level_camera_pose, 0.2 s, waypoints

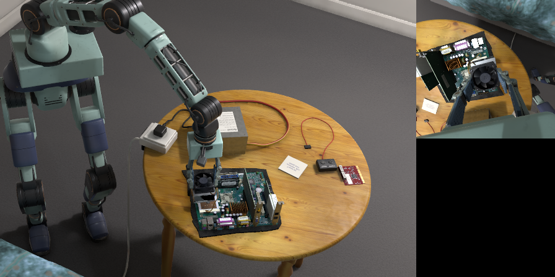R 105 1429 1286, 5 100 0, -99 5 -16, 59. Camera 1548, 6 70 72, 100 -8 0
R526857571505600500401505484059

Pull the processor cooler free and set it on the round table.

R518853575503600499401503484050
